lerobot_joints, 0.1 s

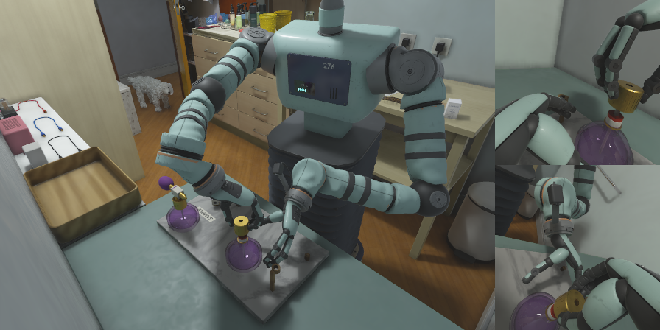R joints 89 10 -49 36 133 -108 -46, 553 59 139, 0 -1 -100, -50 86 0, 24, tips 12 19 104, 18 56 106, 4 57 105. L joints 31 29 -46 116 6 -90 161, 525 85 69, 65 -54 -53, -64 -77 0, 81, tips 13 15 101, 18 -92 102, 4 -94 103. Torso joints 226. Base. Camera 897 349 591, -65 -51 -57, -59 81 -4
{"right_j1.pos": 88.7, "right_j2.pos": 10.3, "right_j3.pos": -48.5, "right_j4.pos": 35.7, "right_j5.pos": 133.5, "right_j6.pos": -108.1, "right_j7.pos": -46.0, "right_grip.pos": 30, "right_thumb_x.pos": 12.5, "right_thumb_y.pos": 19.3, "right_thumb_z.pos": 104.4, "right_index_x.pos": 18.3, "right_index_y.pos": 55.7, "right_index_z.pos": 105.5, "right_middle_x.pos": 3.7, "right_middle_y.pos": 57.1, "right_middle_z.pos": 104.6, "left_j1.pos": 30.7, "left_j2.pos": 29.3, "left_j3.pos": -45.8, "left_j4.pos": 116.4, "left_j5.pos": 5.9, "left_j6.pos": -90.4, "left_j7.pos": 160.5, "left_grip.pos": 100, "left_thumb_x.pos": 12.8, "left_thumb_y.pos": 14.6, "left_thumb_z.pos": 101.4, "left_index_x.pos": 17.6, "left_index_y.pos": -92.4, "left_index_z.pos": 102.3, "left_middle_x.pos": 3.5, "left_middle_y.pos": -93.8, "left_middle_z.pos": 103.4, "t1.pos": 226.4, "forward.pos": 0.0, "left.pos": 0.0, "turn_left.pos": 0.0}

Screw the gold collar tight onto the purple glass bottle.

{"right_j1.pos": 89.0, "right_j2.pos": 8.5, "right_j3.pos": -48.5, "right_j4.pos": 31.5, "right_j5.pos": 133.8, "right_j6.pos": -108.9, "right_j7.pos": -47.6, "right_grip.pos": 13, "right_thumb_x.pos": 14.5, "right_thumb_y.pos": 40.2, "right_thumb_z.pos": 98.4, "right_index_x.pos": 17.2, "right_index_y.pos": 41.9, "right_index_z.pos": 100.5, "right_middle_x.pos": 4.0, "right_middle_y.pos": 51.3, "right_middle_z.pos": 102.7, "left_j1.pos": 30.2, "left_j2.pos": 26.8, "left_j3.pos": -44.6, "left_j4.pos": 113.9, "left_j5.pos": 4.0, "left_j6.pos": -88.2, "left_j7.pos": 158.3, "left_grip.pos": 100, "left_thumb_x.pos": 12.8, "left_thumb_y.pos": 14.6, "left_thumb_z.pos": 101.5, "left_index_x.pos": 17.5, "left_index_y.pos": -92.5, "left_index_z.pos": 102.2, "left_middle_x.pos": 3.6, "left_middle_y.pos": -93.8, "left_middle_z.pos": 103.5, "t1.pos": 226.2, "forward.pos": 0.2, "left.pos": 0.0, "turn_left.pos": 0.0}
